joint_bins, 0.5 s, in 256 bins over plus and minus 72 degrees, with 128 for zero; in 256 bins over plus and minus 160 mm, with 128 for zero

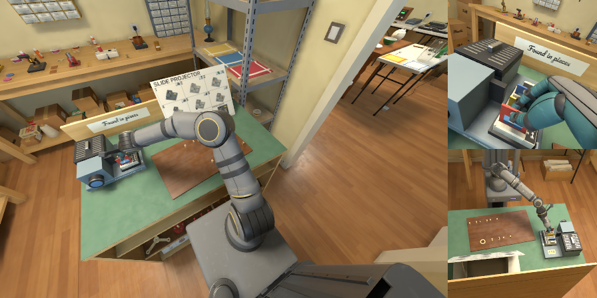R joints 9 44 54 92 -78 29 96, 553 317 98, 1 47 -88, 100 -5 -1, 0, tips 13 32 104, 20 44 106, 6 45 105. Torso joints 535. Base. Camera 5 121 640, 53 -31 -79, -51 -86 0

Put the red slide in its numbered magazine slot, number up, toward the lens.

128 128 127 128 127 127 129 2 128 128 128 128 128 128 128 128 128 128 128 128 128
